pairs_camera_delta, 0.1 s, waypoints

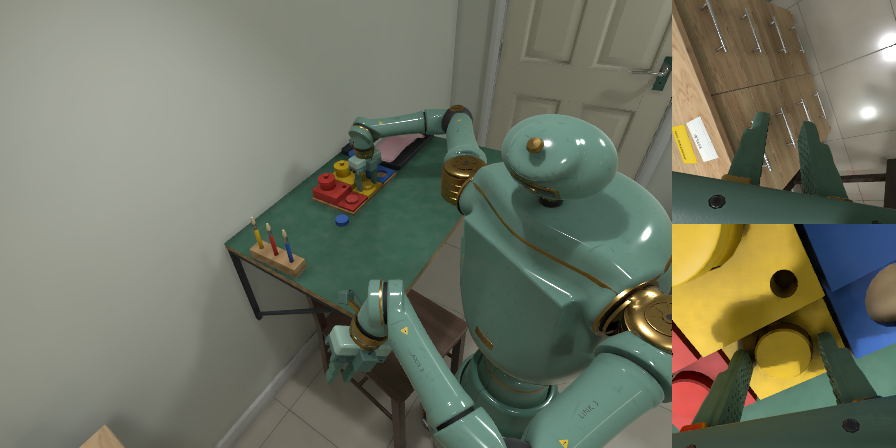R 110 -143 1382, 12 75 65, 78 -47 41, 55. L 6 295 757, -38 78 50, 89 16 43, 25. Base. Camera 1782, -12 -75 -65

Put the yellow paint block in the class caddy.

R: position x=+0 y=+0 z=+1 rotation rx=+0.2 ry=+0.2 rz=+0.1 grip=+1 | L: position x=+0 y=+0 z=+0 rotation rx=-0.2 ry=-0.4 rz=+0.5 | base forward=+0 left=+0 turn_left=+0.0
